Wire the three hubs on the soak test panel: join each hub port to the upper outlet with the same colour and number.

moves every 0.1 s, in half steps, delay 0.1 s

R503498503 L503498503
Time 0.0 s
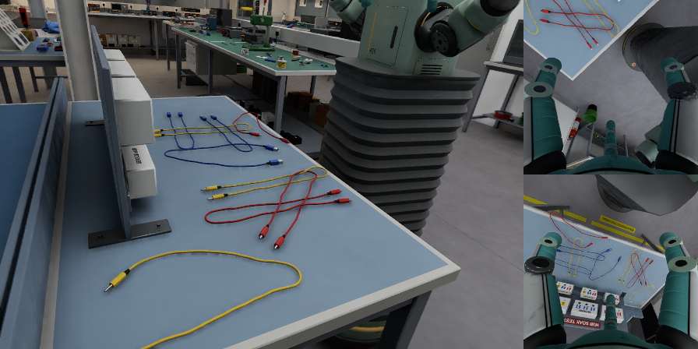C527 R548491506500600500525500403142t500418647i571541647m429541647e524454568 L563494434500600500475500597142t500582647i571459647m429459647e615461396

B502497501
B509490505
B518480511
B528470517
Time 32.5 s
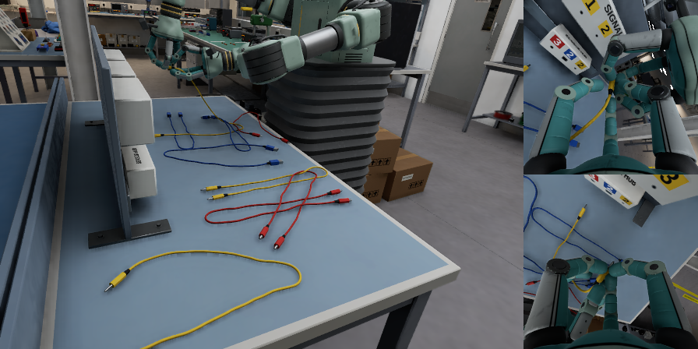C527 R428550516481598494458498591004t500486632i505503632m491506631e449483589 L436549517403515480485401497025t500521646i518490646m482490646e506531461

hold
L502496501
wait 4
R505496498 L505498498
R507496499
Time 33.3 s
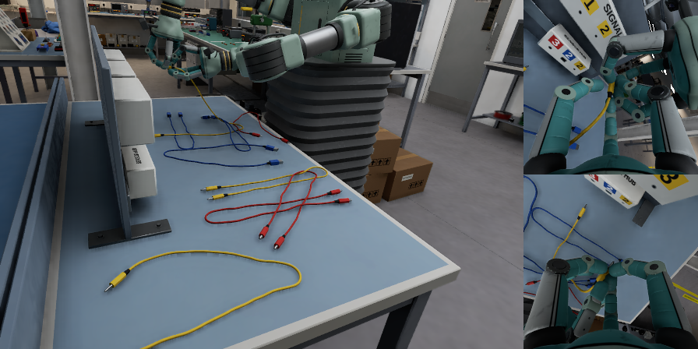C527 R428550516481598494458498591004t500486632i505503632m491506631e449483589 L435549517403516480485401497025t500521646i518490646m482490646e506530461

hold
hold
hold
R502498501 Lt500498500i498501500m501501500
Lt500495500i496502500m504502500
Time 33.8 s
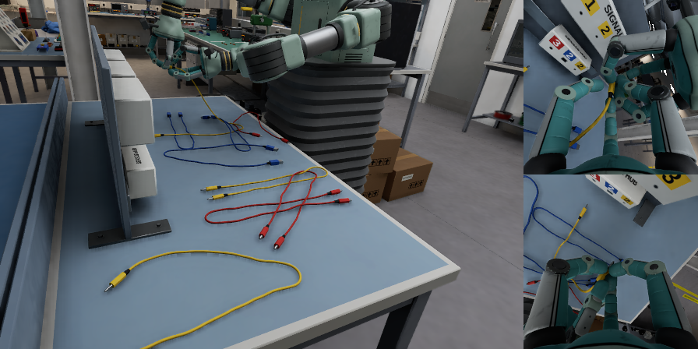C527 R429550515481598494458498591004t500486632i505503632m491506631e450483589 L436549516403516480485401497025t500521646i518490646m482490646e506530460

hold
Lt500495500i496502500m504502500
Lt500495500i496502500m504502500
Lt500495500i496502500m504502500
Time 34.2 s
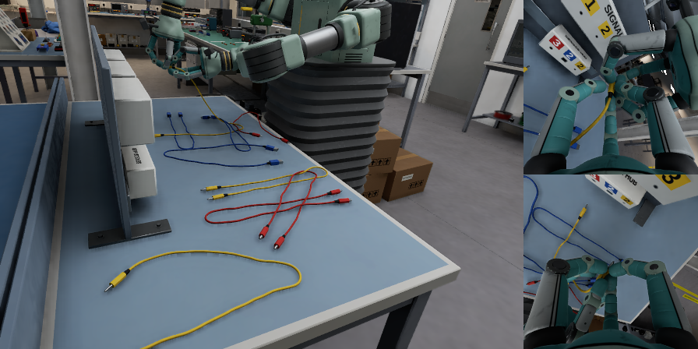C527 R429550515481598494458498591004t500486632i505503632m491506631e450483589 L436549516403516480485401497015t500515646i514492646m486492646e506530460

Lt500495500i496502500m504503500
Lt500495500i496503500m504503500
Lt500501500i496503500m504503500
Rt500504498i501497500m501497498 Lt500498499i498501499m502502499
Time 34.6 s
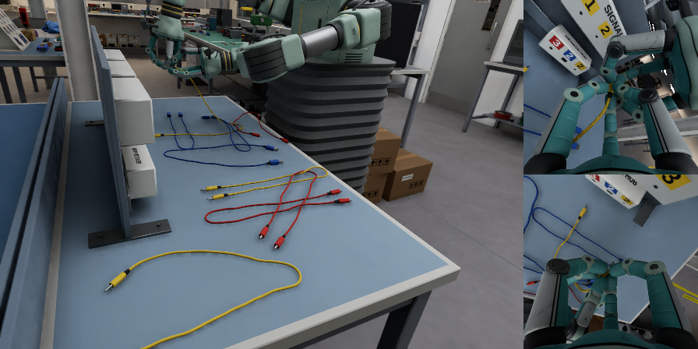C527 R429550515481598494458498591004t500486632i505503632m492506631e450483589 L436549516403516480485401497007t500511647i510494647m489493647e506530460

Lt500492496i492505495m509506495
Rt500505497i500497499m502496497 Lt500486493i486508490m515509490
Lt500485492i483510488m517511488
Ri499496498m504495496
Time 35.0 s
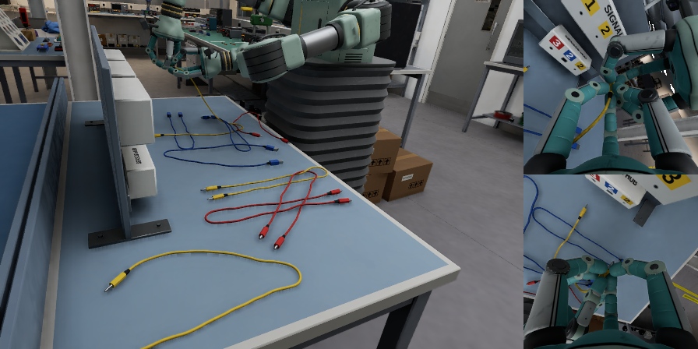C527 R429550515481598494458498591004t500486632i505504632m491506631e450483589 L436549516403516480485401497004t500510647i509495646m491494647e506530460

Rt500506496i498495497m504494495
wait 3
Rt500504498i499497498m503496497
Rt500501500i500499500m501499500
Rt500499500i501501500m499501500
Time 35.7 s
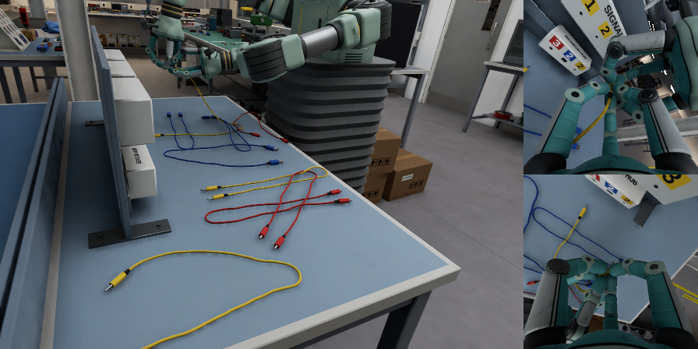C527 R429550515481598494458498591004t500486632i505504632m491506631e450483589 L436549516403515480485401497004t500510646i509495646m491494646e506530460

Rt500497500i503501500m497501500
Rt500496500i504502500m496502500
Rt500494500i508504500m494503500
Ri512506500m491504501
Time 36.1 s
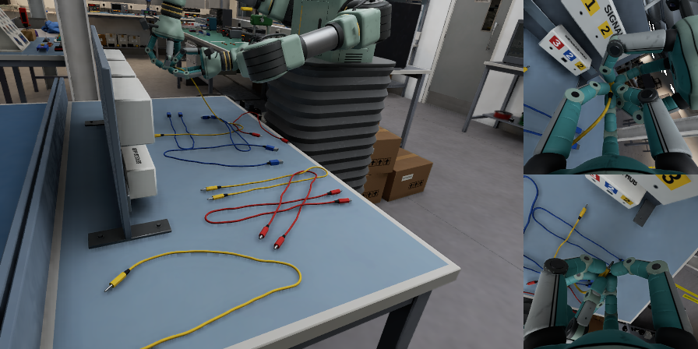C527 R429550515481598494458498591010t500483632i507505632m489507631e450483589 L436549516403516480485401497004t500510646i508495646m491494646e506530460

Rt500498500i509504500m491504501
Rm492503501
Rm494502501 Li485510490m515512489
hold
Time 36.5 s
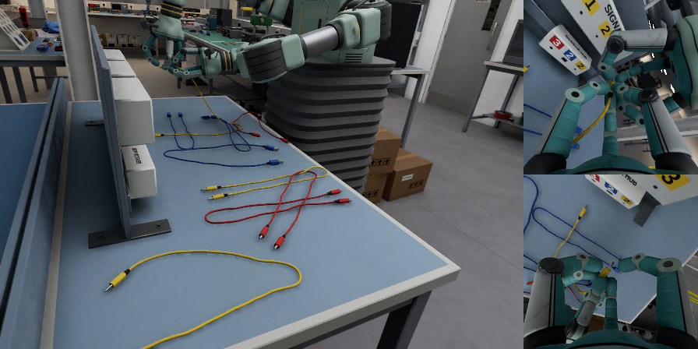C527 R429550515481598494458498591026t500479632i518510632m481512632e450483589 L436549516403516480485401497004t500510646i509495646m492494646e506530460

Rm497500501
R502496501m498499501
R500492500m499498501
R494486499m500498502
R488476502m501497501
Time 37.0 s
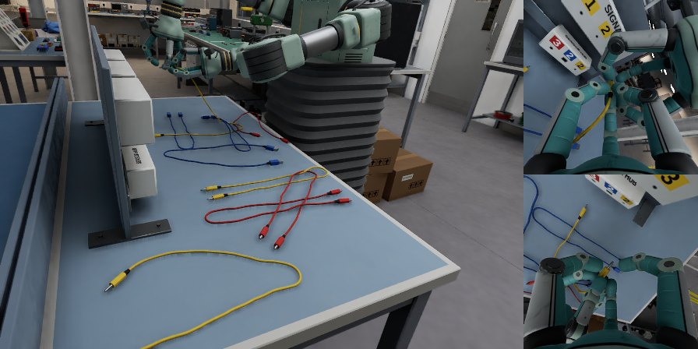C527 R428549515481598494458498591028t500479632i518510632m479513632e450483589 L436549516403516480485401497004t500510646i509495646m492494646e506530460

R484464513
R485450535m503499499 Lt500487493i486509491m513511491
R487442560 Lt500490495i490507494m509509494
R492442579
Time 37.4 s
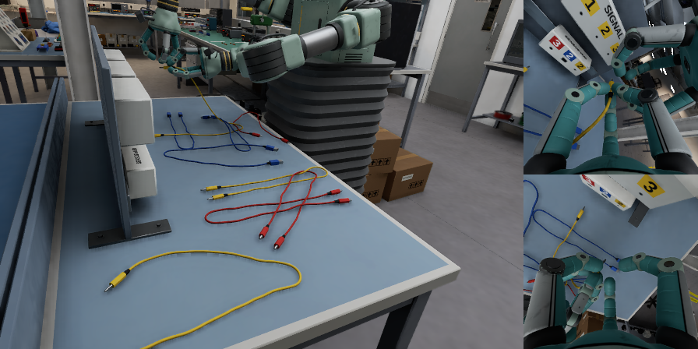C527 R426544517481598494458498591027t500479632i518510632m480510633e450480590 L436549516403516480485401497004t500510646i509495646m491495646e506530460

R496454581 Lm510508493
R498468565
R500482541
R501490518
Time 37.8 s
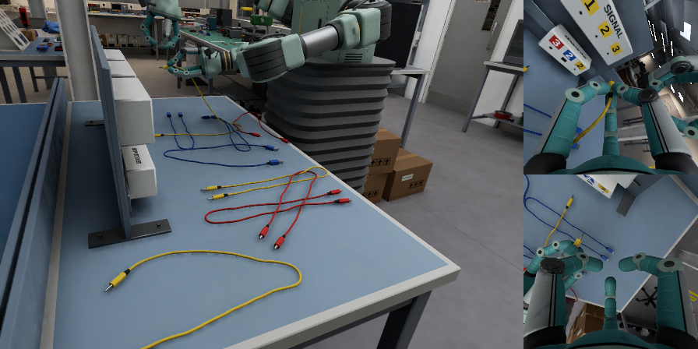C527 R424536530481598493458498591026t500479632i518510632m481510633e450475603 L436549517403516480485401497004t500510647i509495646m491495646e506530460

hold
hold
hold
hold
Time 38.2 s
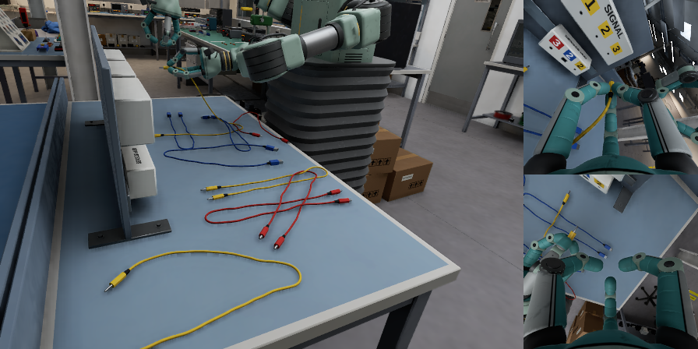C527 R424535533481598494458498591026t500479632i518510632m481510633e451474605 L436549516403516480485401497004t500510647i509495646m491495646e506530460

R506498516501500498500
R511500535502500496500 L503500499
R519504571503500493500 L499514497500496500500e497504507
R526506601503500488500 L494536498499490502500e497522516
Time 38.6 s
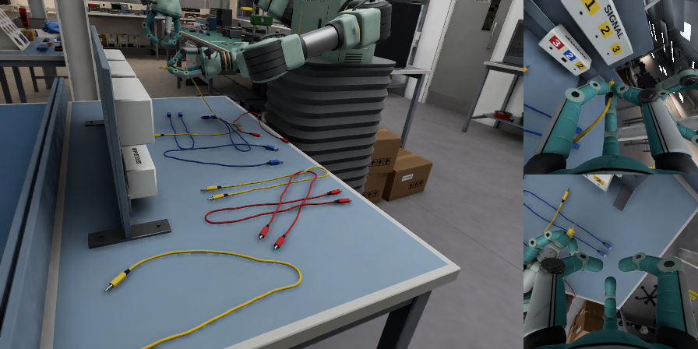C527 R424535535482598494458498591026t500479632i518510632m481510633e451474607 L436549516403516480485401497004t500510647i509495646m491495646e506530460

R532508623504502485500 L488572497498482504500e498552536
R533506630504502485500 L481602494497476507500e502574551
R534508628506502485500 L469618487497474507500
R531506620506500485500 L459612480497474507500
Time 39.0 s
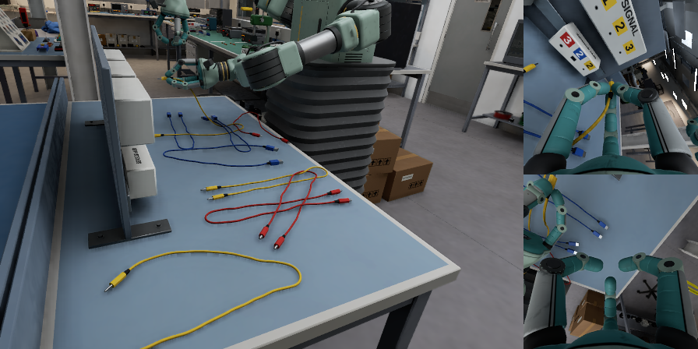C527 R429537554489599496458499591026t500479632i518510632m481510633e453475625 L433560515405514471487401496004t500510647i509495646m491495646e506538466

R528506601506500487500 L452590475t500489494
R522504581505500489500 L451568472499492502500t500488493i488508492m512509492
R518502555504500491500 L453542473t500486492i487509491m514510491
R514498534 L459526478t500489494i490507493m510508493
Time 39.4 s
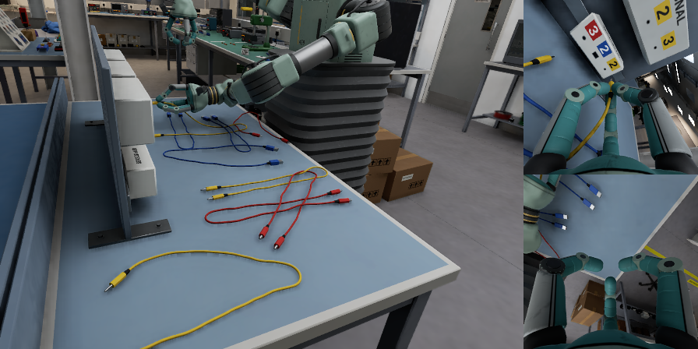C527 R434539574497600499459500591026t500479632i518510632m481510633e457477641 L425577511409510460491400497004t500510646i509495646m491495646e506546475

R508498517 L470514483i491507494
L481508488
hold
hold
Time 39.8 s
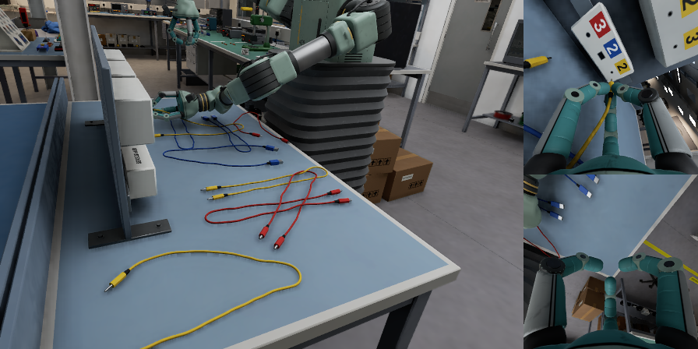C527 R435539579500600500458500591026t500479632i518510632m481510633e459478645 L419581508409510460491400497004t500510646i509495646m491495646e504545476

L502496501
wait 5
R505496498
R503496497 L503496497
hold
hold
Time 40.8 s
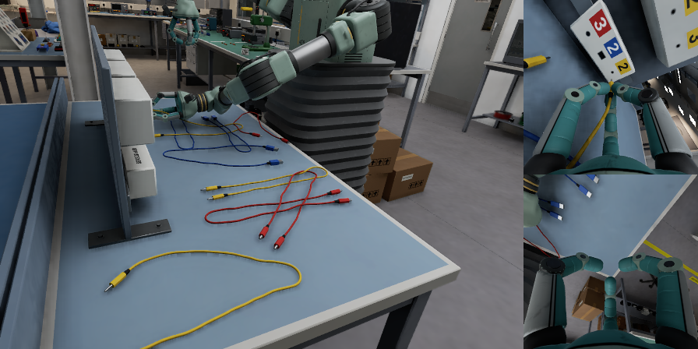C527 R435539578500600500458500591026t500479632i518510632m481510633e459478645 L418582508409510460490401497004t500510646i509495646m491495646e504545477

hold
L497496492499498502500
L488496486e492492508
L481496483498498504500e489486510
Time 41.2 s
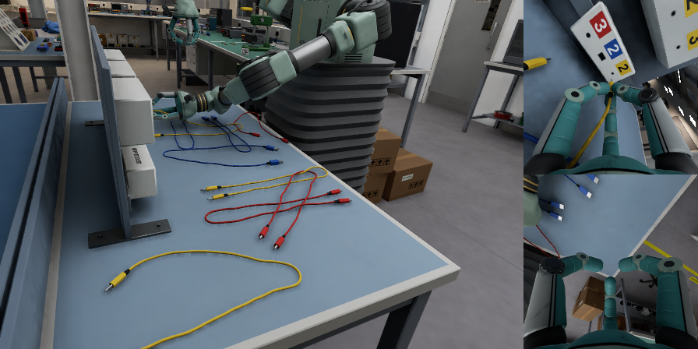C527 R435539578500600500458500591026t500479632i518510632m481510633e459478645 L418582507409510460491400497004t500510646i509495646m491495646e504545477

L480496485501498503500
L483496488
L484496491
L488496493499498502500
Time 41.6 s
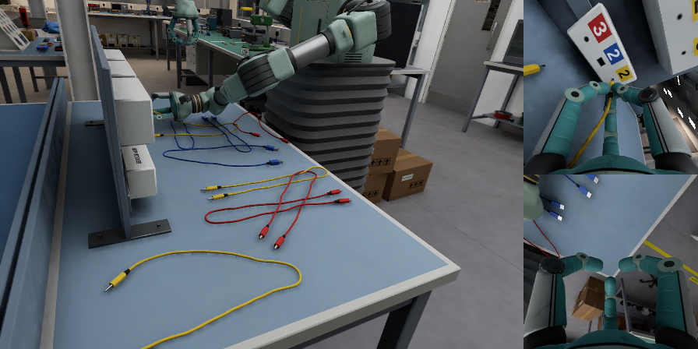C527 R435539578500600500458500591026t500479632i518510632m481510633e459478645 L414582505409509459492400497004t500510646i509495646m491495646e503543478

L492498494498498504500
L492498494498496506500t500488494i490508494m511508493
L491498492t500487493i489509492m513509492
Lt500486492i487510491m515510491
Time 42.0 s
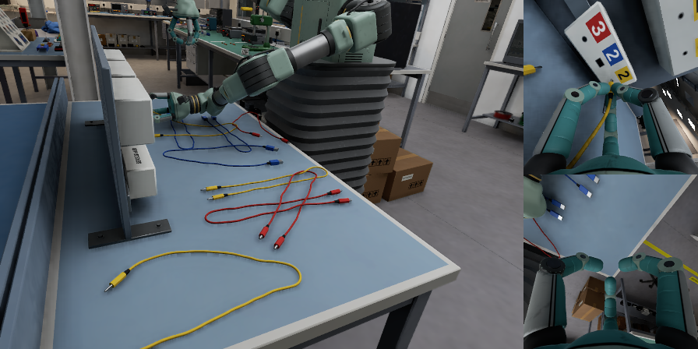C527 R435539578500600500458500591026t500479632i518510632m481510633e459478645 L413582505410506458494400497004t500509646i508495646m491495646e502543480

L493498491499498502500t500485492i486511491m516510490
R502498496
Lt500486492
hold
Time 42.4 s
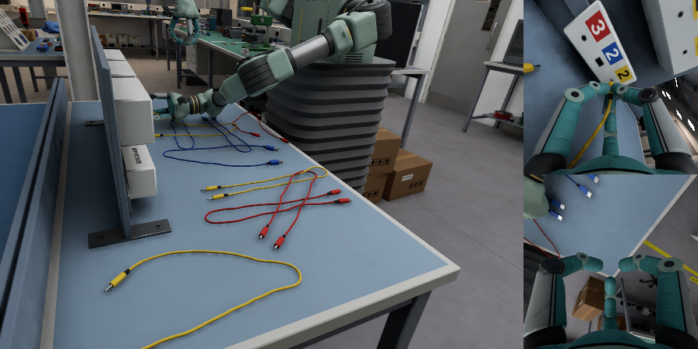C527 R435539578500600500458500591026t500479632i518510632m481510633e459478644 L412582505410506457495400498003t500509646i508495645m491494646e502544481

L496496489
L499496491
L506496496
L517496501
L525496507
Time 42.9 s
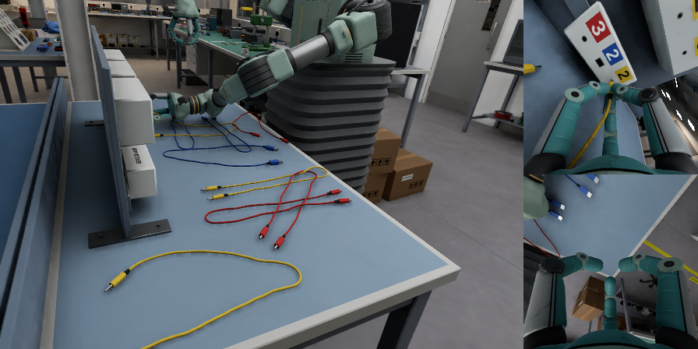C527 R435539578500600500458500591026t500479632i518510632m481510633e459478644 L413582504410505457495400498003t500509646i509495646m491494646e502544481

L532498512
L531496513
L526496511
L517496507
